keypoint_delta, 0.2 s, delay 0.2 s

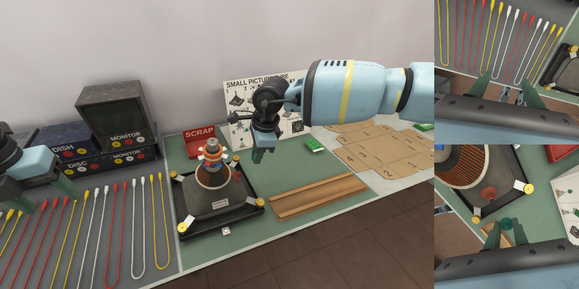R 124 397 356, -1 100 0, -1 0 100, 25. L -341 324 168, 0 100 0, 92 0 39, 67. Base. Head 0 44. Camera 556, 0 70 72, 100 0 0

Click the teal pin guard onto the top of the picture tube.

R447407477507500512495500489 L500500500 B500500500
